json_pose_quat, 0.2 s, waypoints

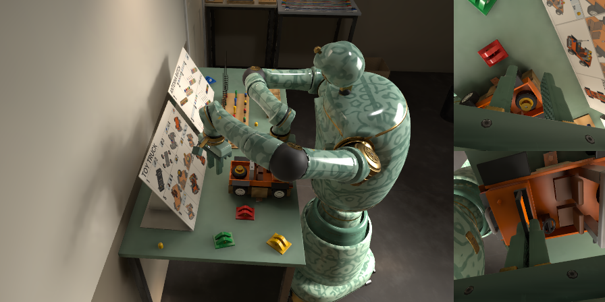R 318 73 144, 0 -1 -100, 100 -1 0, 3. L 532 187 217, 0 0 -100, 71 -70 0, 31. Base. Camera 442 1003 1017, 5 -75 -66, -100 -6 0
{"right": {"position": [0.318, 0.073, 0.144], "rotation": [0.002, 0.712, 0.702, -0.005], "gripper": 0.003}, "left": {"position": [0.532, 0.187, 0.217], "rotation": [0.001, -0.923, -0.386, -0.001], "gripper": 0.031}, "base": [0.000, 0.000, 0.000]}

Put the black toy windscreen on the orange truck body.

{"right": {"position": [0.319, 0.074, 0.143], "rotation": [0.001, 0.711, 0.703, -0.003], "gripper": 0.000}}
